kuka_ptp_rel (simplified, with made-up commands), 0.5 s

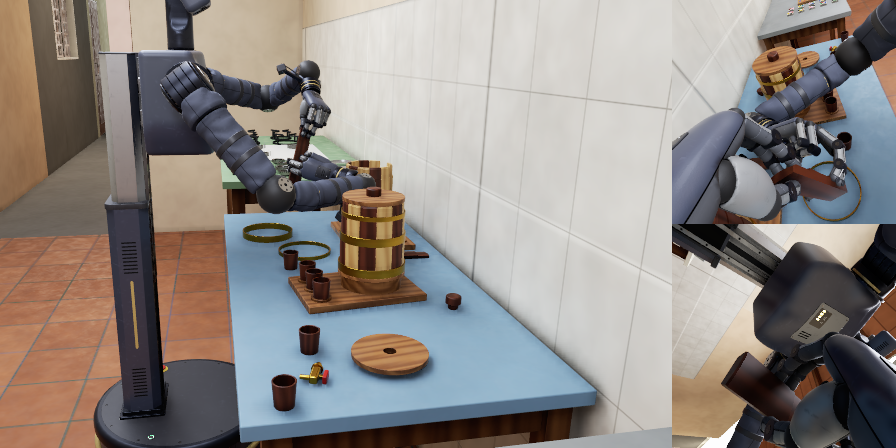R joints 37 23 -49 76 146 -108 -165, 369 -17 242, -30 95 7, -90 -31 32, 33, tips 17 22 124, 24 69 125, 7 70 125, -10 43 56, -22 42 51. L joints 73 41 -64 118 99 -66 10, 393 12 335, -28 -19 -94, -36 93 -8, 5, tips 15 -36 124, 25 -55 125, 5 -56 125, -10 -40 62, -21 -40 56. Torso joints 733. Base. Camera 117 -1744 559, 20 94 -27, 98 -20 2

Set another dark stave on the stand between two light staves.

R: GRIP(37.9)
R: SET_thumb({thumb_x -1.4, thumb_y -24.2, thumb_z 5.1})
R: SET_index({index_x 1.8, index_y 13.9, index_z 2.3})
R: SET_middle({middle_x 0.7, middle_y 12.3, middle_z 3.6})
L: GRIP(0.0)
L: SET_index({index_x -0.4, index_y 1.0, index_z -0.3})
L: SET_ring({ring_x 0.1, ring_y -0.9, ring_z -3.5})
L: SET_little({little_x -0.9, little_y -0.9, little_z -1.3})
